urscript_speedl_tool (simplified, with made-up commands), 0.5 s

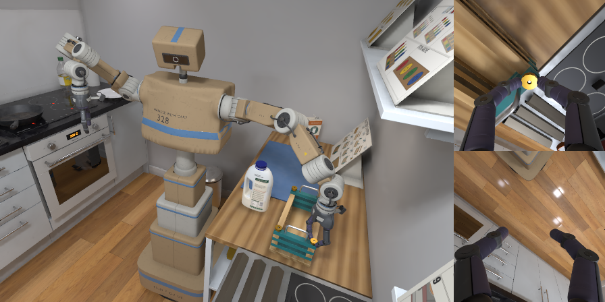R -558 506 1015, 0 100 0, 32 0 -95, 62, tips 0 -40 146, 0 39 147. L 362 708 641, 0 100 0, 36 0 -93, 20, tips 0 19 146, 0 -18 147. Base. Camera 837, 4 50 87, 100 -7 0

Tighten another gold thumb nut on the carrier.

right: speedl(in_tool([0.000, 0.000, 0.000, 0.00, 0.00, 0.00]), a=5)
right: rq_move(130)
right: set_thumb([0.000, 0.000, 0.000])
right: set_index([0.000, 0.000, 0.000])
left: speedl(in_tool([0.001, 0.000, 0.002, 0.01, 0.00, 0.50]), a=5)
left: rq_move(251)
left: set_thumb([0.000, -0.044, -0.031])
left: set_index([0.000, 0.057, -0.046])
set_base([0.000, 0.000, 0.000])
